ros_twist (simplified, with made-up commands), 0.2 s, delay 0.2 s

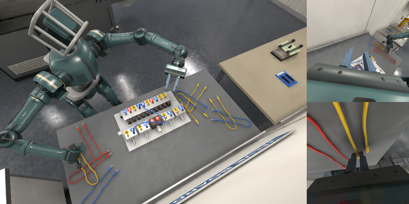R 272 -404 909, -48 20 -85, -39 -92 0, 11. L 660 88 1261, 18 -90 -41, -98 -20 0, 32. Base. Camera 814 -380 1955, -24 44 -87, 87 50 1

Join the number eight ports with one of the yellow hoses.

right_twist: {linear: {x: 0.026, y: 0.037, z: 0.147}, angular: {x: -0.19, y: -0.46, z: 0.12}}
right_gripper: {position: 0.000}
left_twist: {linear: {x: 0.000, y: 0.000, z: 0.000}, angular: {x: 0.00, y: 0.00, z: 0.00}}
left_gripper: {position: 0.032}
cmd_vel: {linear: {x: 0.000, y: 0.000}, angular: {z: 0.00}}
